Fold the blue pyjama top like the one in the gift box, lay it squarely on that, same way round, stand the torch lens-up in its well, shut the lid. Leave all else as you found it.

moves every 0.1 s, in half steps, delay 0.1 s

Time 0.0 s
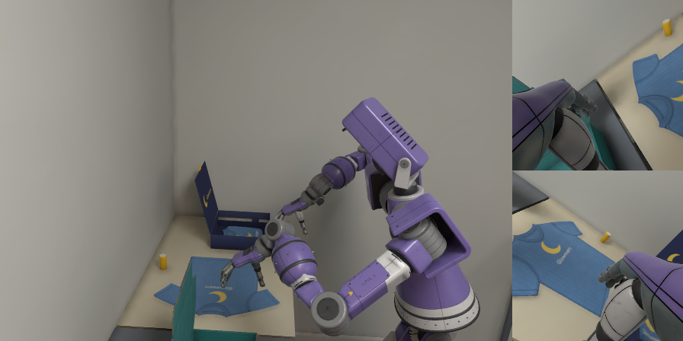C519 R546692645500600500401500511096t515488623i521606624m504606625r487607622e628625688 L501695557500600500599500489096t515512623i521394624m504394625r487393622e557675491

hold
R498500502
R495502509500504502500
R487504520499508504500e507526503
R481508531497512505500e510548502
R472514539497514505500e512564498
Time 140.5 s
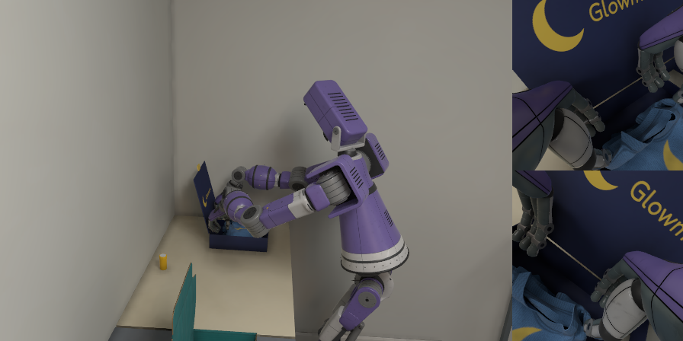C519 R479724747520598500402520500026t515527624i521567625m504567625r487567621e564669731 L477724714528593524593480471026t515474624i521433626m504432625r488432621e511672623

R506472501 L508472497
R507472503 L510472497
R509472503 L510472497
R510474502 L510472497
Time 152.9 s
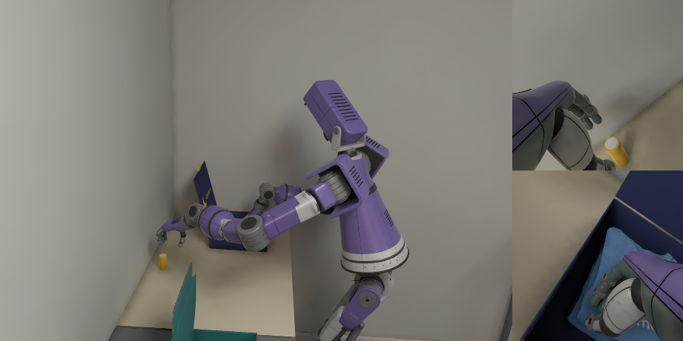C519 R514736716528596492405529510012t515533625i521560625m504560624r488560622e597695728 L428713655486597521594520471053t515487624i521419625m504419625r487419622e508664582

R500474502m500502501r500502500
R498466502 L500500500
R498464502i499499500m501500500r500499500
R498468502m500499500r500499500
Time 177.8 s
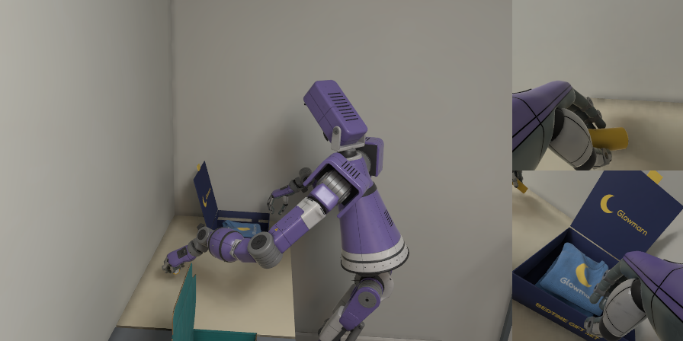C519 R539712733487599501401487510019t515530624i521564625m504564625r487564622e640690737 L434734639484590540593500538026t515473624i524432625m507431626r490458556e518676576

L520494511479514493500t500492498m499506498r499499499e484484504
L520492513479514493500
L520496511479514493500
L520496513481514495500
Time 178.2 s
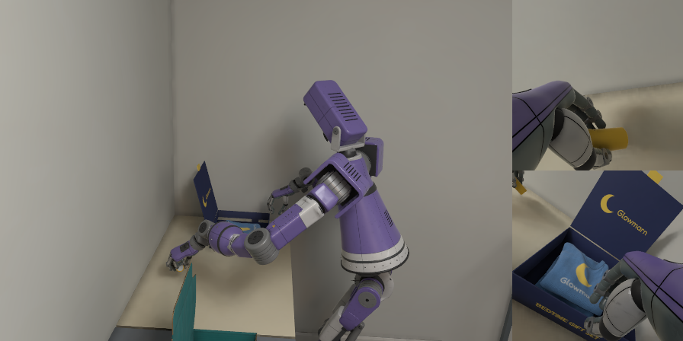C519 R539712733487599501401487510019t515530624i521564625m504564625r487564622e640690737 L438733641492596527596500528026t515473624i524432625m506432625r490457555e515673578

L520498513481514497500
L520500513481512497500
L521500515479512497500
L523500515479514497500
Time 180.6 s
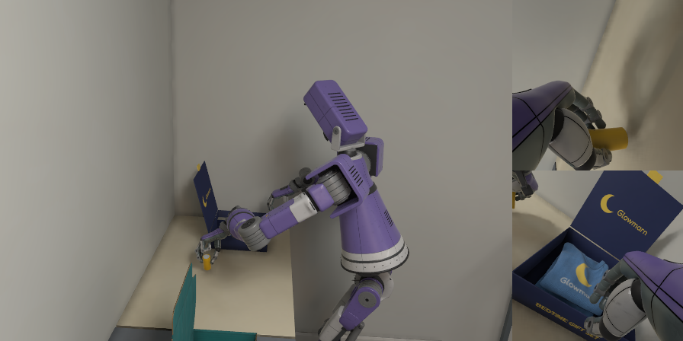C519 R539712733487599501401487510019t515530624i521564625m504564625r487564622e640690737 L465733655485584447596500473026t515473624i524432625m506432625r489457555e510674602

L516506510486510504500
L515506508486508504500
L513506508486508504500
L513506506488508504500t499492498i499504499m501505498
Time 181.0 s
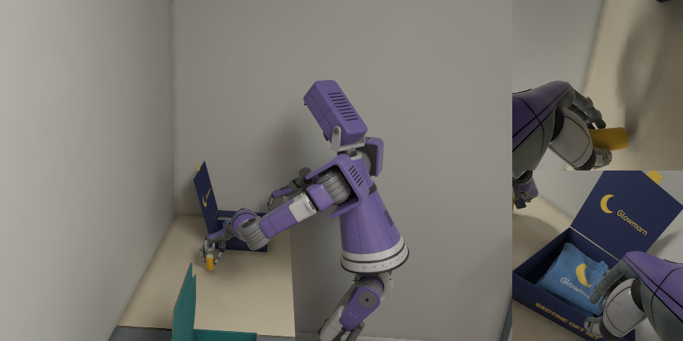C519 R539712733487599501401487510019t515530624i521564625m504564625r487564622e640690737 L468734656479578441594500467026t515473624i524432625m506432625r489457555e511676605

L511506506490508503500
L509504505492506503500
L507504505494504501500
L507504503496504501500
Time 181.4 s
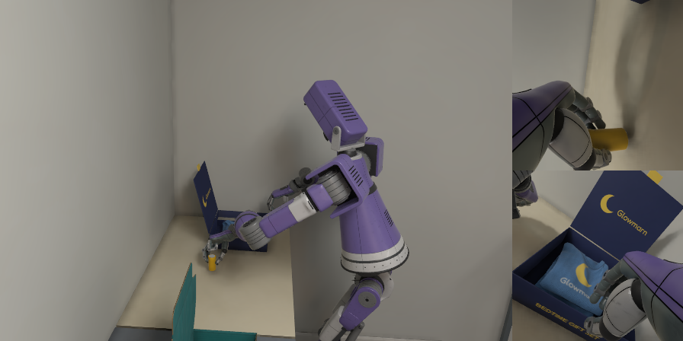C519 R539712733487599501401487510019t515530624i521564625m504564625r487564622e640690737 L470735657474573437593500462026t514473624i523432625m507432625r489457555e511676607

L504502501
hold
hold
L500502500
L500504500
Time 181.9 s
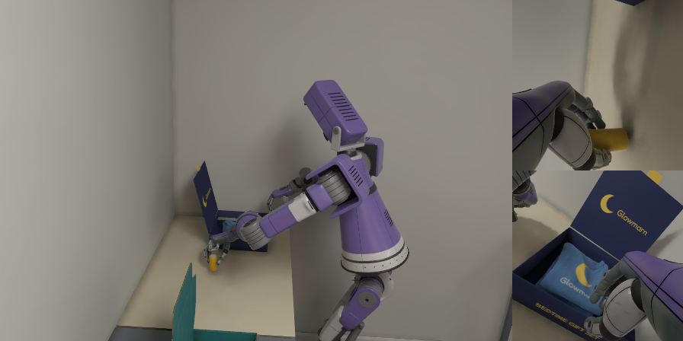C519 R539712733487599501401487510019t515530624i521564625m504564625r487564622e640690737 L471736658473572436592500461026t514473624i523432625m507432625r489457555e512677607

L500506500
L500508500
L500508500
L500508500
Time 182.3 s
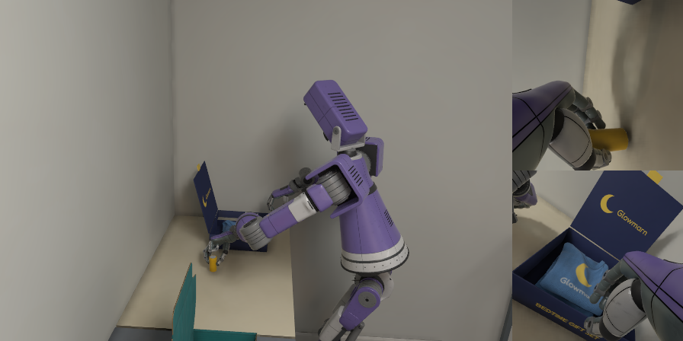C519 R539712733487599501401487510019t515530624i521564625m504564625r487564622e640690737 L470737658473572436592500461026t514473624i523432625m507432625r489457555e512677607

L500506500
hold
hold
L500502500498500500500t501493499i500503499m500503499
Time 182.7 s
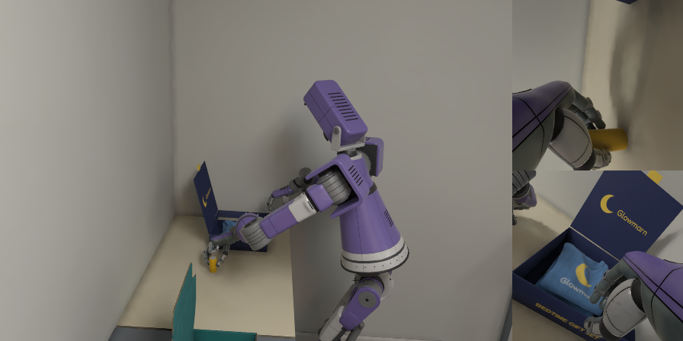C519 R539712733487599501401487510019t515530624i521564625m504564625r487564622e640690737 L470738658473572436592500461026t514473624i523432625m507432625r489457555e512677608

Lt500498500i500501500m500501500
L500502500t500501500i500499500m500499500
Lt500501500i500498500m500498500
Lt500501500i500498500m500498500
hold
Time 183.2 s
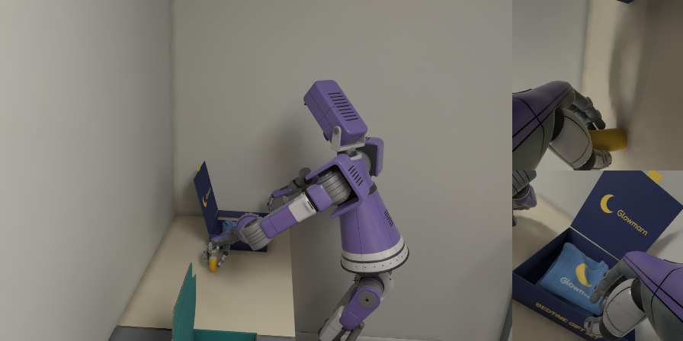C519 R539712733487599501401487510019t515530624i521564625m504564625r487564622e640690737 L470738658473572436592500461031t514476625i523430625m507430625r489457555e512678608

L500500500t500502500i500498500m500498500
Lt500504500i500497500m500497500
Lt501504500r500501503
Li500498500r501503506
Lr501502507
Lr500501506
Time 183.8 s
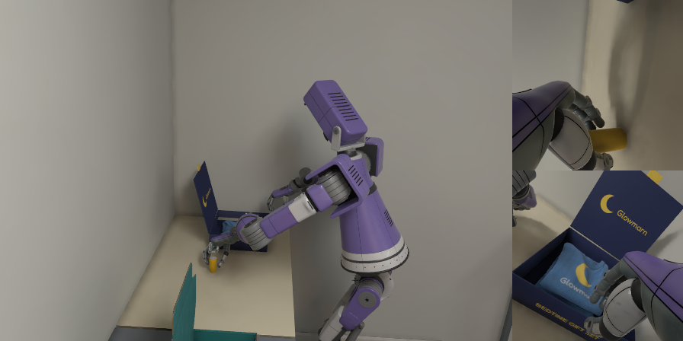C519 R539712733487599501401487510019t515530624i521564625m504564625r487564622e640690737 L470738658473572436592500461037t514479625i523427625m507427625r490458558e512678608

Lt500502499i500498500m499498500r500500505
Lt500504499i500496500m499496500
Lt500503500
hold
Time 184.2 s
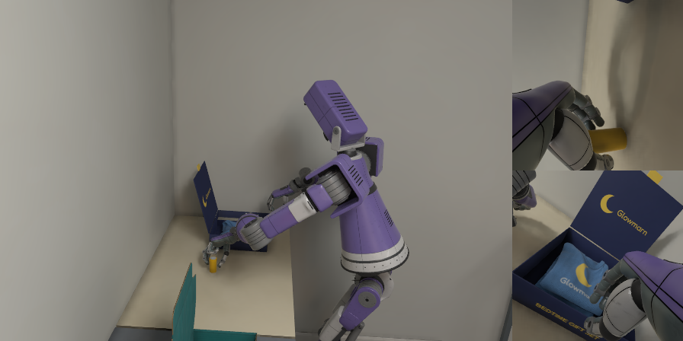C519 R539712733487599501401487510019t515530624i521564625m504564625r487564622e640690737 L470738658473572436592500461043t515482624i523424625m506424625r490459566e512678608

Lt501503500i500497500m500497500
Lt501504500i500497500m500497500
hold
Lt500502500
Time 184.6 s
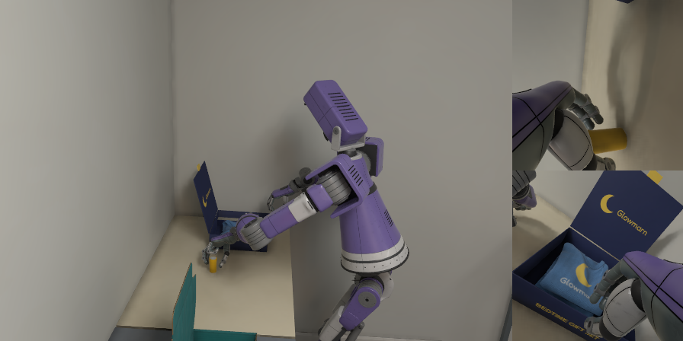C519 R539712733487599501401487510019t515530624i521564625m504564625r487564622e640690737 L470738658473572436592500461051t515487624i523420625m506420625r490459566e512678608

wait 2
Rt500499501i500502501
Rt500490502i500512502m500507501r500495497
Rt500475502i501524502m501521502r501482484
Rt500465499i502534499m502532501r502475465
Rt500468497i502526498m502533499r503481456
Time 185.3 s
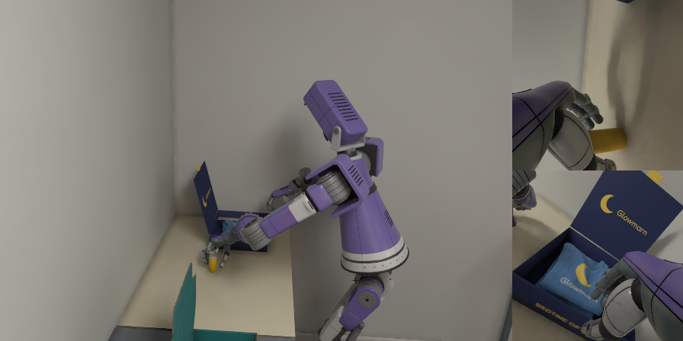C519 R539712733487599501401487510052t515513627i522582628m504578627r488551611e640690737 L470738658473572436592500461052t515487624i523420625m506420625r490459566e512678608

Ri501517497m502522498r501495467
Rr500502482
Ri500503499r500502492
hold
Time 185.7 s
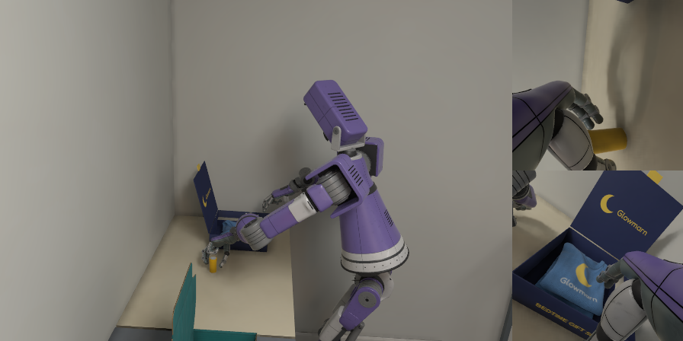C519 R539712733487599501401487510096t515488623i523604625m507606626r490540569e640690737 L470738658473572436592500461052t515487624i523420625m506420625r490459566e512678608

Rt500501501i500499500m500499500r500500498 L500498502
R498498500 L501492504
R496496501t500505501i501500500 L501486506i500499500m500499500
R496496499t500509502i500499500m500497500r500500499 L501482508
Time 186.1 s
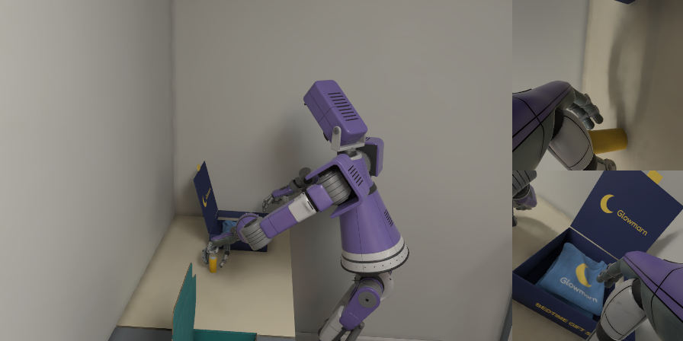C519 R539711733487599501401487510096t515488623i523604625m507605626r490540566e640690737 L471738658473572436592500461052t515487624i523420625m506420625r490459566e512678608

R495496497t500503501i500497501m500498500 L501478508
R493496497502498500500t500502501m499500500 L503474508e490486503
R491494497t500505501i500495501m500498500r500500499 L503474508
R491494497t501500500i500498500m500496500r500500501 L501472508
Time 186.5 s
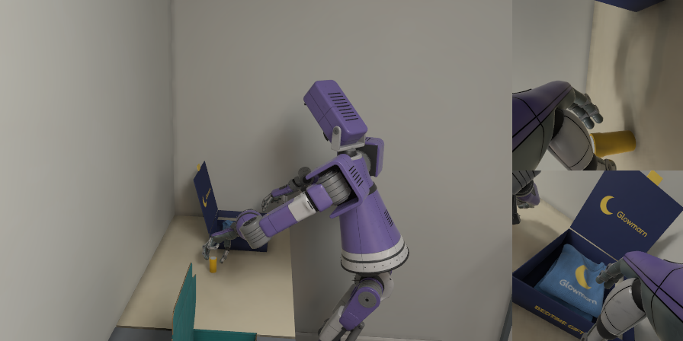C519 R538710733487599501401487510093t515494625i524601626m506604626r490540565e638690738 L471732660473572436592500461052t515487624i523420625m506419625r490459566e511675609

R491496497502500500500t500501500i500499500m500498500r500500501 L501472508
R489496496t500498499m500499500 L501472506
R487494496502498498500t500500499i500499500 L503474504t500501500i500499500
R487494496t500502500i500498500m500498500r500500499 L503476504
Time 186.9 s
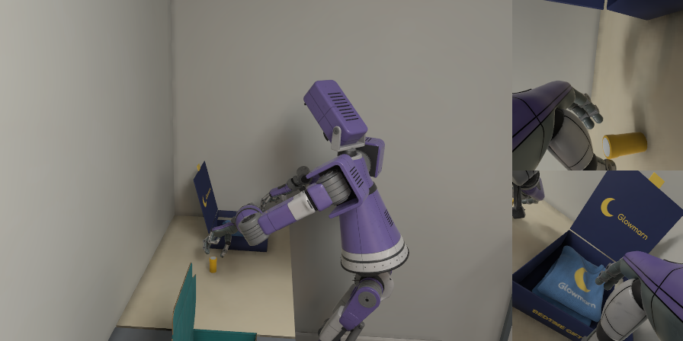C519 R536710732487599502401487509089t515496625i524599626m506601626r490540566e636691738 L471727661473572436592500461053t515487624i523420625m506419625r490459566e510674609

R487494494502498500500t500501500i500499500r500499500 L502476500
R487496494502498500500t500503500i500497500m500495500r500499500 L504478497502500500500
R487494494t500503500i500497500r500500501 L505478493504502497500
R485496494502498498500t500503500i500497500m500495500r500501500 L504478489506502497500
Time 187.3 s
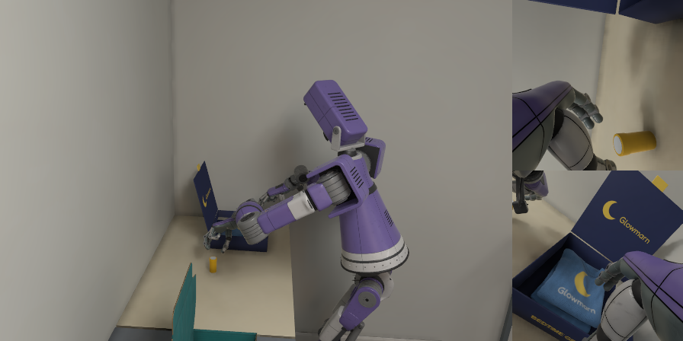C519 R533708731488599503401488507083t515499625i524596626m506597625r490540566e631691738 L472722661473572437592500461054t515488624i523419625m506419625r490459566e508672607

R485498492t500503500i500497500m500495500 L503478483508502497500
R485498492502498498500i500497500 L505476479509504495500
R485498492504498499500t500503500i500497500m500496500 L508476474511504494500
R485496492504498499500i500497500 L508476470513506494500
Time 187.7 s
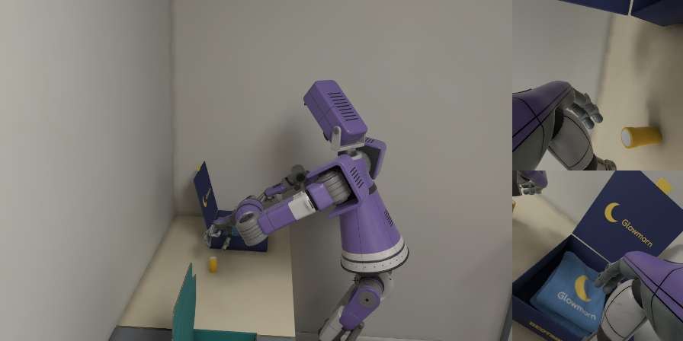C519 R530708730490599504401490506075t515502625i523592626m506592625r490541566e626692738 L473717658474577442591499458054t515488624i523419625m506419625r490459566e507670599

R484498490t500503500i500497500m500497500 L507478469515506492500
R484500488502498498500t499500500i500501500m500499500 L507480469515506492500e497480442
R481500485502498498500t500505500i500499500m500497500r500500499 L507480469515506492500
R479500479502496498500t500503500i500497500m500498500r500499500 L507482467515506492500
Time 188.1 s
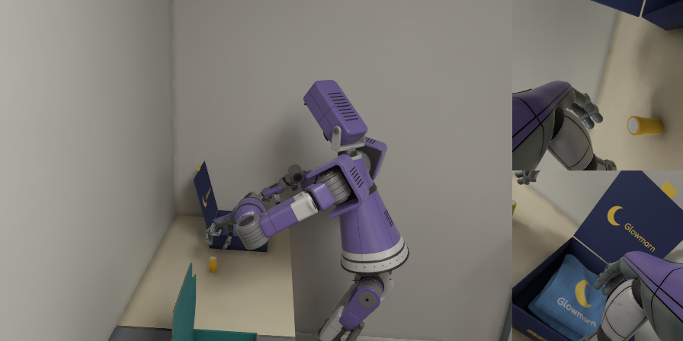C519 R527708728491599506401491505071t515504625i523590626m506589625r490541566e621693738 L475713652475584451589500454054t515488624i523419625m506419625r490459566e507666587

R476498475504496497500i500497500m500497500 L507482467515506492500
R475502471504496497500t500501500i500497500r500500501 L509488466513506492500
R473502468504496497500t500502500i500497500m500498500 L507488467513506494500
R470502466503496495500t500499500i500502500m500499500 L507490469513506494500
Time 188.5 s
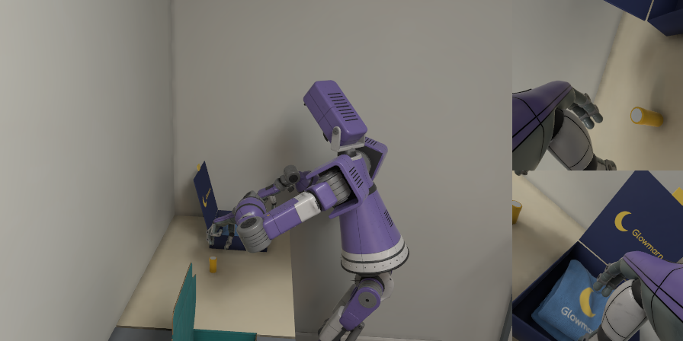C519 R522707723492599508400492502065t515507625i523587626m506586626r490540566e615694736 L476710646478589460587499451054t515488624i523419625m506419625r490459566e509663577

R468500462503496495500t500504500i500499500m500497500r500500499 L507492469511506494500
R467500458502496498500t500501500m500498500 L507496469511508494500
R469500458502494498500t500503500i500497500m500497500 L507496469511508494500
R469500456504494497500t500502500i500497500 L509496466511508494500
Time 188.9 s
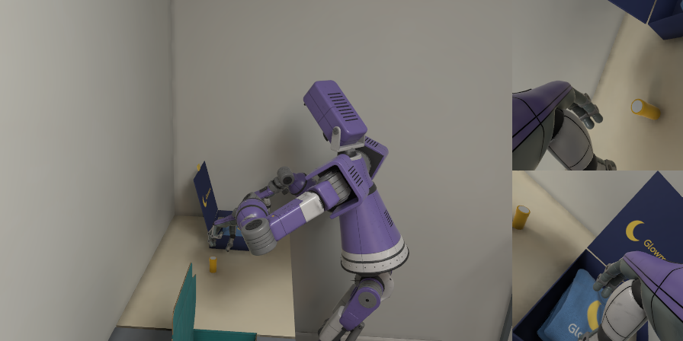C519 R516708716495599510400495499060t515510625i523586626m506583626r490540566e605695733 L478709640480593469584501446054t515488624i523419625m506419625r490459566e513659566

R467500455504494497500t500504500i500497500m500497500r500500501 L509496464511508494500
R465502455503496495500i500496500 L508496462512510496500
R465502455504496497500t500503500i500496500m500498500 L508498460512510496500
R467502455504496497500t500503499i500498499m500497499r500500499 L510498460513510494500
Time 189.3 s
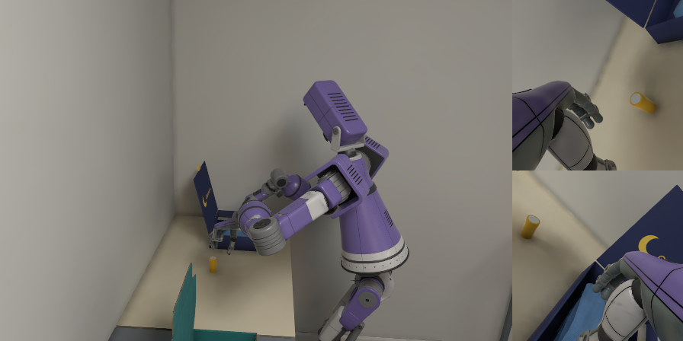C519 R508708705497599512400498495053t515513625i523581626m506580626r490540566e593695726 L480708632481596479580503440054t515488624i523419625m506419625r490459566e520650551

R469502456502496498500t500501500i500498500m500498500r500500499 L510496458513512494500
R469502458502496498500t500502500i500498500m500498500 L510496460512512496500
R469502458502496500500t500506500i500495500m500497500r500500499e465490481 L510498458512512496500
R470502460502496500500t500501500i500499500m500499500r500500501e464482491 L510498458513512494500
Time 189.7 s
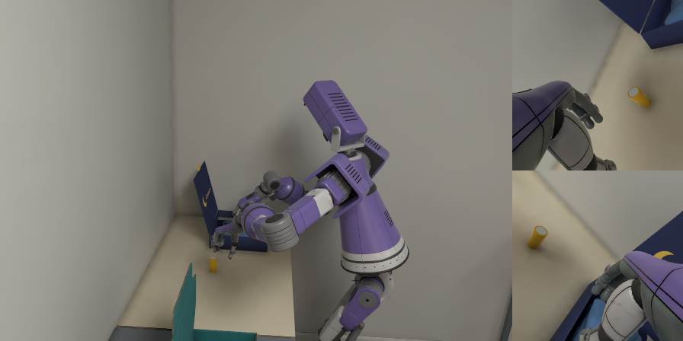C519 R501709696499599514400500492048t515516625i523578626m506578625r490540565e585694721 L482707624483598489575505434054t515488624i523419625m506419625r490459566e529640541

R470502462t500506499i500497499m500496499r500501500e467482495 L510498458513510494500
R472504464502498500500t500499500i501500500m501500500r500500501 L510498460512510496500
R472506462502498500500m500501500 L510498462510510497500
R470506460502498502500i500501500 L509498464510510497500
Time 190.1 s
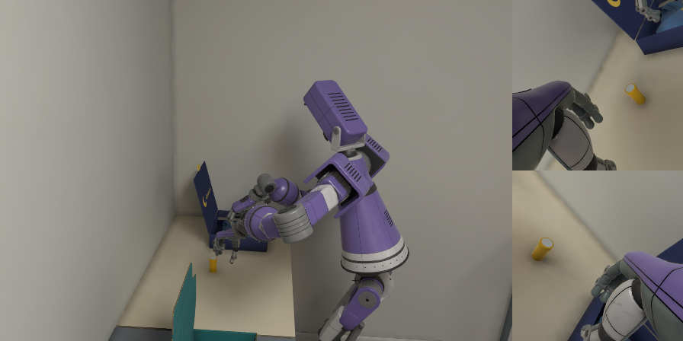C519 R495709689499599516400500490042t515519624i524576625m506575625r490540566e578691718 L484707616486599498570509429054t515488624i523419625m506419625r490459566e537630536

R470510460502498502500 L509500466509510495500
R470512460 L507500469510510497500
R470512460502498500500 L508498472510508497500
R467514458 L506498475508508497500
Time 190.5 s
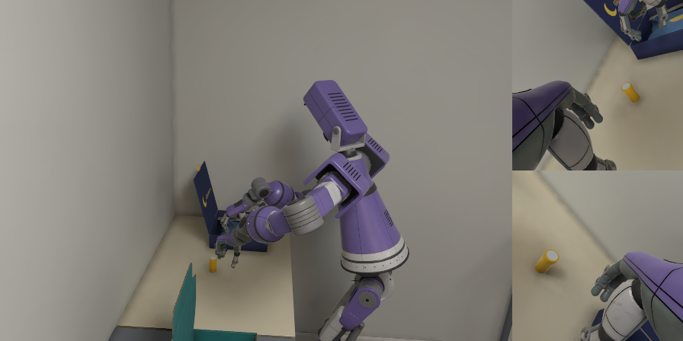C519 R489711680498599517401500489044t515518624i524576625m506577625r490540566e572690711 L486706609488599506565512425054t515488624i523419625m506419625r490459566e542623534

R469516458500498502500e474486476 L505500479506506497500
R469516458500498502500e471480484 L503500481506504499500
R470516460502496502500e468474489 L502500488504504499500
R470518462e468472489 L501500492
